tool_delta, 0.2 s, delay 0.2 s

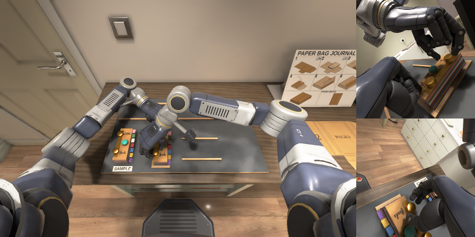R -85 511 218, 0 100 0, -86 0 -52, 26, tips 15 26 124, 24 68 126, 7 68 126, -10 40 66, -21 39 60. L -66 532 320, 36 86 -36, -71 50 49, 0, tips 21 -44 80, 17 -47 124, 6 -44 74, -10 -40 66, -22 -39 59. Base. Head 0 54. Camera 1479, 0 81 59, 100 0 0

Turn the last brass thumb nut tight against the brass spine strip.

R500501502500500401499t500500500i500499500m500500500r500500500l500500500 L500502502500500500500t501500501i500501500m500500500r500500500l500501501 B500500500
